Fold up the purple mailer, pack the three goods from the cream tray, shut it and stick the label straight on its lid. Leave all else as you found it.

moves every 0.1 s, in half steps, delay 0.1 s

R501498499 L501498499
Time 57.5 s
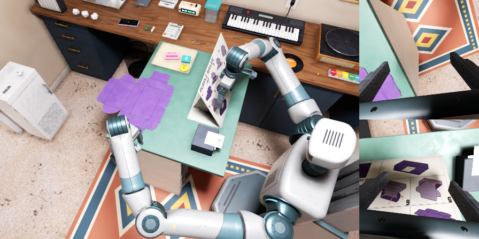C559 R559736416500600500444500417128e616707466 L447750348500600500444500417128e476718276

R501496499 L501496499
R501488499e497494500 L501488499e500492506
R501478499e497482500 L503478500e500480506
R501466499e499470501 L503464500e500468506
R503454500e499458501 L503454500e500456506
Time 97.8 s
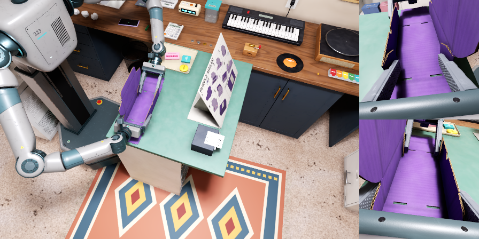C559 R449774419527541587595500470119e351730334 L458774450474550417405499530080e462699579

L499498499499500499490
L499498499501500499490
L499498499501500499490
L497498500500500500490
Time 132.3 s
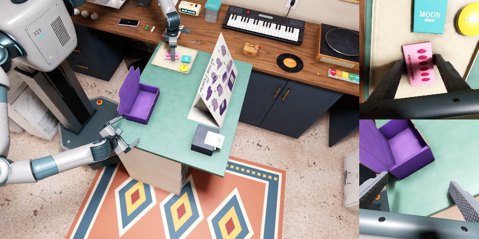C559 R440763389526564572563545437128e343699315 L496777528499600500499500400060e459668593

R499504507508468461500 L497500500500500500492
R501504511508472461500
R502502515508474459500 L497498500500500500492
R505500521509478457500 L497496500
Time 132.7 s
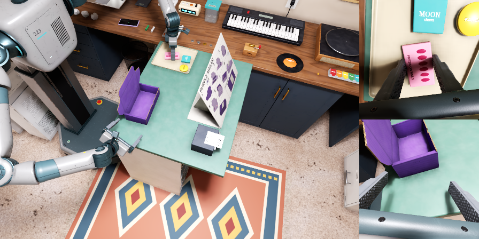C559 R440763390526556579581532451128e342705317 L496777528500600500499500400054e459668593

R507498525510478456500 L499478499
R507496531510480456500 L500458500
R507494534510480456500 L500440500
R507494534511480458500 L499436501
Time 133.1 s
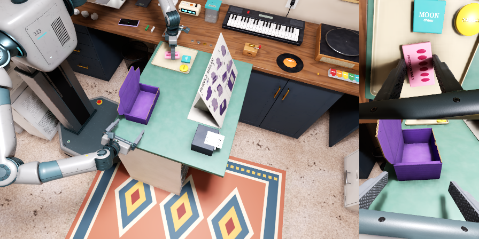C559 R441764394528546584591514462128e341712320 L496774528500600500499500400054e458667593

R504494525507486468500 L497450500
R504496514
R500496506502496491500
hold
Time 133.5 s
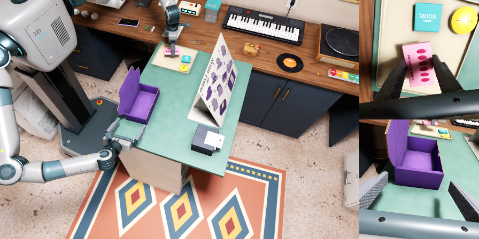C559 R442763397528538588595500469128e341718324 L496767528500600500499500400054e457665596

hold
hold
R501530514497500500500 L479492460500504500500
R504558528494500503500 L460486421500508500500e537490456
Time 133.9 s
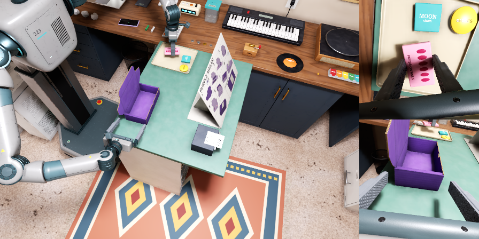C559 R442763397528537588595500470128e341719324 L496767528500600500499500400054e457665596

R510568552494500503500 L444480385500512500500e555486436
R518558570 L438478372500514500500e562482422
R523536585497500500500 L436476367500514500500
R525520592 L435476366499514501500
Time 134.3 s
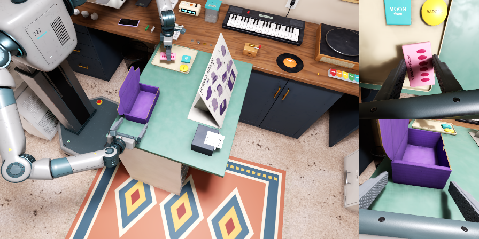C559 R444772405527540588596500470128e345723327 L489764512500600500493500400054e463664588

R524508584 L435476366499514501500
R519502568 L434476368499514501500e562490386
R512500546 L435476366499514499500e560488374
L434478368499514499500e555488367
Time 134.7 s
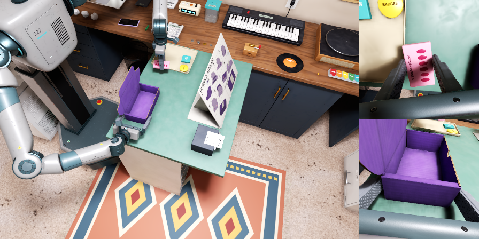C559 R448774418527540587596500470128e351727332 L479761491499600500486500401054e473662572

L435478366500514500500e551488363
R497498503500500500492 L434482368499514501500e544492359
L434486368499514501500
R497498500500500500492 L434492368499512501500
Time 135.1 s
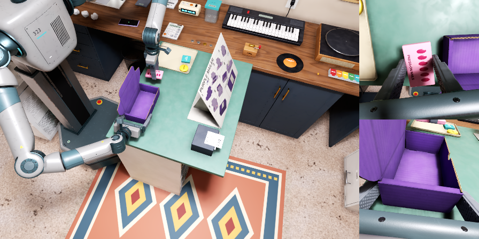C559 R449774420527540587596500470121e352727333 L469758471500600500479500402054e481660552

L435496366499512499500
R499498501500500500492 L437502370499512499500e514510353
L446520390e506522371
L456542415499508501500e502534397
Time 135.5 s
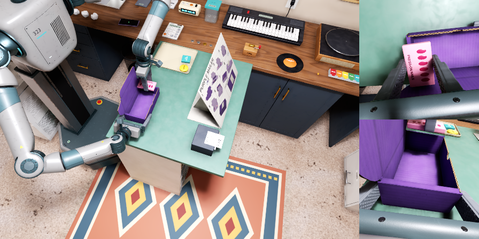C559 R448774420527540587596500470120e352727333 L460758451500600501472500404054e485661529

L472570448e498552431
R499498501 L486590474e496564456
L494592492
L499578499
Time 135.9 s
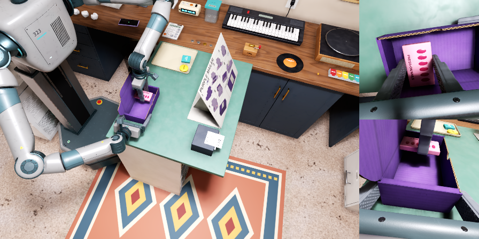C559 R448774420527541587596500470120e352727333 L455768442499600501470500405054e485667515

L499552501499500499500
hold
hold
hold
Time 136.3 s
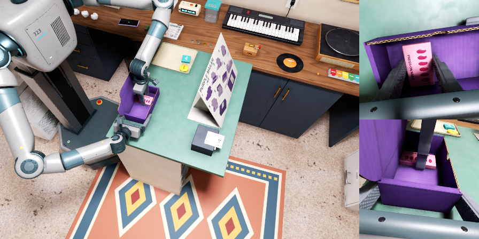C559 R448774420527540587596500470120e352727333 L455777442499600500470500405054e484674514

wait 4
L497498503
hold
hold
hold
L499498501500500500514
L499498501500500500513
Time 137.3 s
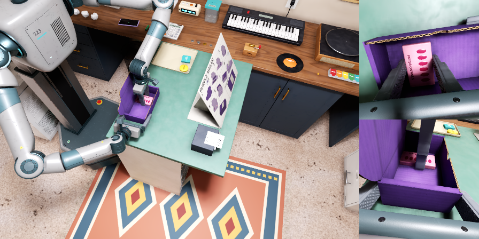C559 R448774420527540587596500470120e352727333 L455777442499600500470500405054e484675514

hold
hold
L499492501
L500454503
Re501502501 L503410506e504440514
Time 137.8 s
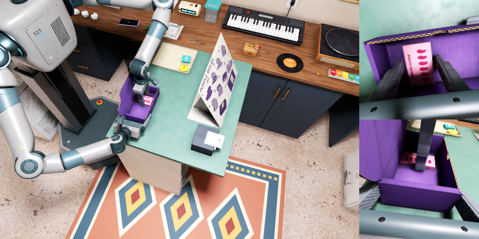C559 R448774420527540587596500470120e352727333 L455777442499600500470500405067e484675514

Re501502501 L514388518e505424534
L526392537e503426554
Re507494498 L546424566500498500500e502446585
L566452589e496462609
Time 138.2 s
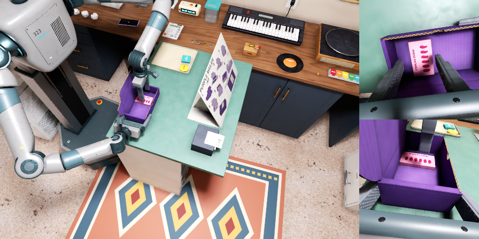C559 R448774419527541587596500470120e352728332 L457763444500600500470500405067e485665518

L582478609500496500500
L588492620
L591498623500496500500
L592504625500496500500e473500626
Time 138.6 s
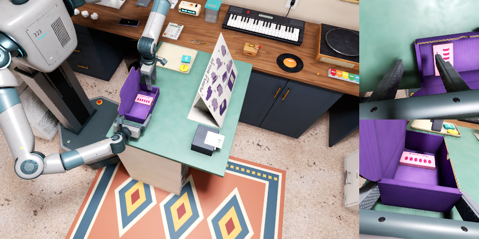C559 R448774420527541587595500470120e353727332 L468757458500600499471499404067e484660537

L592508625501496499500
L593510624501496499500
L593512624501496499500
L593512624500494500500
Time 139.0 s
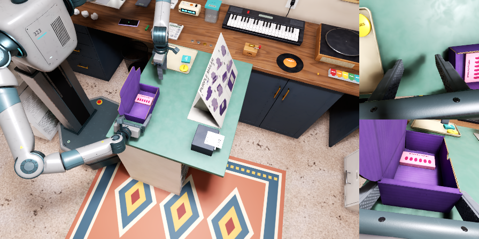C559 R449774420527541587596500470120e353726332 L483758477500600499473499404067e479660557

L593512624e462506584
L593512624501494499500
L593512624501496499500
L593510624501496499500
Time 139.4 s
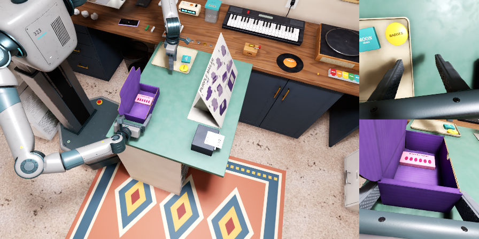C559 R449774420527541587596500470120e353727332 L498761496499600499476499403067e473662572

L593510624501496499500
L587510619501496499500e477510538
L564508587e486504522
hold
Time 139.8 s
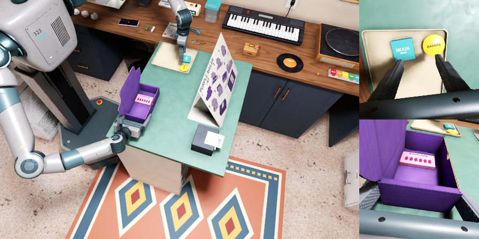C559 R449774420527541587596500470120e353727332 L512763515499600499478499403067e468664581

hold
hold
L499496501
hold
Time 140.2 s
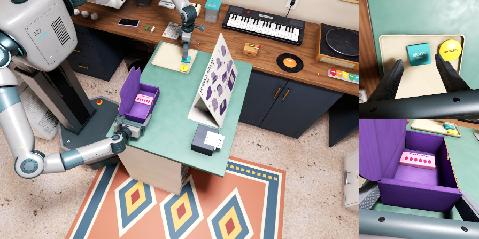C559 R449774420527541587596500470120e353727332 L517763521499600500478499402067e467664582

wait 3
L497496497
hold
hold
L497520497500498500500
L497540497
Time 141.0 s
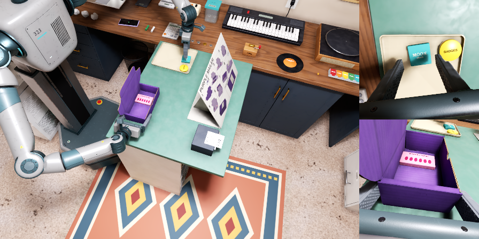C559 R449774420527541587596500470120e353727332 L517763521500600500478500402067e467663582

L497556497500496500500
L499558499
L499554499
L499548499
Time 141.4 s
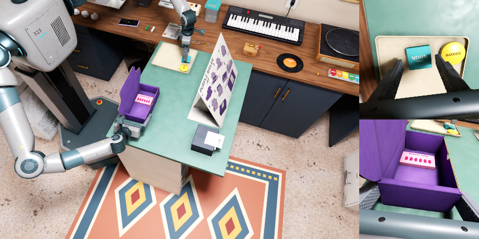C559 R449774420527541587596500470120e353727332 L517770521499600500480500402067e468666581

L499534499
hold
hold
hold
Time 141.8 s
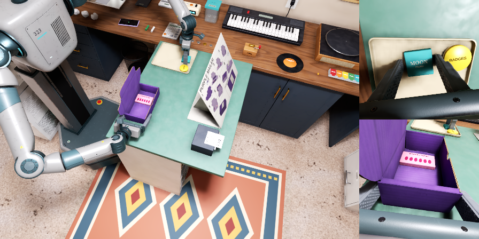C559 R449774420527541587596500470120e353727332 L517777520499600500480500402067e469669579

hold
L497498500500500500492
hold
L497498500500500500492
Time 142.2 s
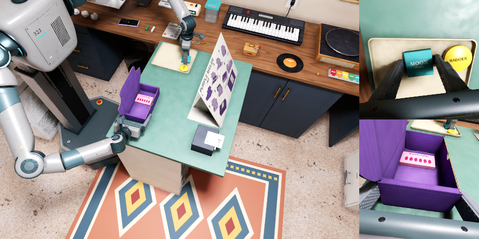C559 R449774420527541587596500470120e353727332 L517777520500600500480500402059e469669579

hold
L497496500500500500492
hold
L499486499
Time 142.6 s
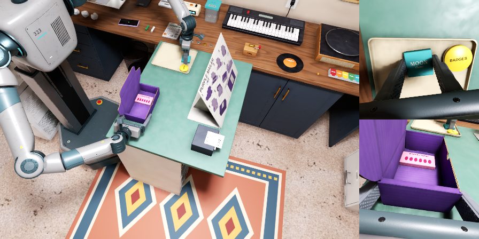C559 R449774420527541587596500470120e353727332 L517777521499600500480500402054e469669579

L499466499
L499448499
L497436500
L497442500e497476506
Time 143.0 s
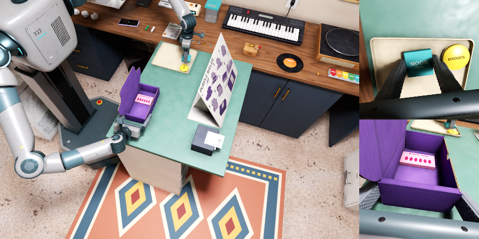C559 R449774420527541587596500470120e353727332 L517774520500600500480500402054e469668580

L497458500e500482503
Le501490499
hold
hold
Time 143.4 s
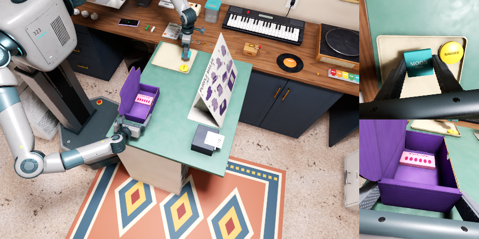C559 R449774420527541587596500470120e353726332 L517767520500600500480500402054e468665581

hold
L474492463500502500500
L449486428
L428480395501504499500e526486456
